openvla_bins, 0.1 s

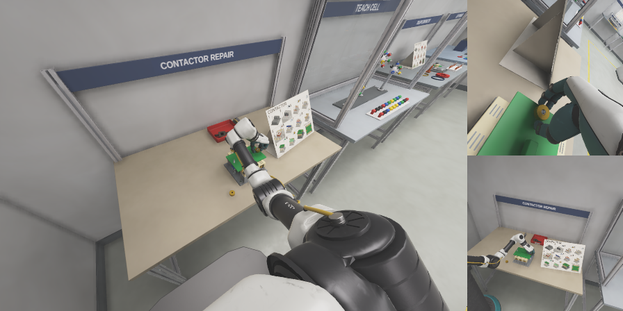R 130 -32 856, 0 70 72, 84 -39 37, 27, tips 15 26 124, 25 68 125, 6 68 125, -10 42 56, -22 42 50. Base. Head -32 46. Camera 708, 0 -69 -72

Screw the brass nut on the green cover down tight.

129 129 127 127 99 98 73 128 128 128 128 128 128 128 128 128 128 128 128 128 128 128 128 128 128 128 128
